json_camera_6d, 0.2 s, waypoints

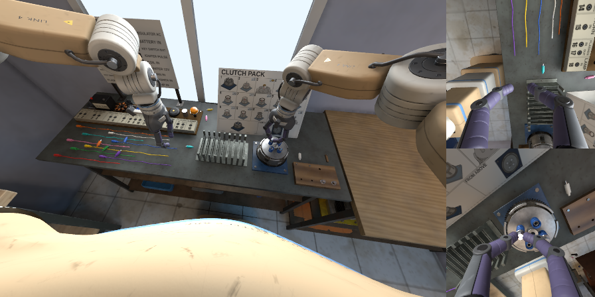R 206 -42 618, 0 54 84, 75 56 -36, 5, tips 0 -11 145, 0 11 146. L -196 -34 537, 0 54 84, 14 -84 53, 23, tips 0 20 146, 0 -20 147. Base. Head 8 57. Camera 1427, 0 -54 -84
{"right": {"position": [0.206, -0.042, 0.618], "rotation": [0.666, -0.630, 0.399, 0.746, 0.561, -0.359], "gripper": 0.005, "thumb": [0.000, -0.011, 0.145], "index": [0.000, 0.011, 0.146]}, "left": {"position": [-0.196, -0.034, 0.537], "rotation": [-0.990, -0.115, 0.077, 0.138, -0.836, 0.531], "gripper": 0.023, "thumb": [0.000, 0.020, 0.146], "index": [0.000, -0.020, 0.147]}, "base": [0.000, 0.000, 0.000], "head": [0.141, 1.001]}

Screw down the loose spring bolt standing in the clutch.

{"right": {"position": [0.206, -0.043, 0.618], "rotation": [0.936, -0.296, 0.188, 0.351, 0.792, -0.500], "gripper": 0.000, "thumb": [0.000, 0.018, 0.127], "index": [0.000, -0.028, 0.118]}, "left": {"position": [-0.196, -0.034, 0.537], "rotation": [-0.990, -0.115, 0.076, 0.138, -0.836, 0.531], "gripper": 0.023, "thumb": [0.000, 0.020, 0.146], "index": [0.000, -0.020, 0.147]}, "base": [0.000, 0.000, 0.000], "head": [0.142, 1.001]}
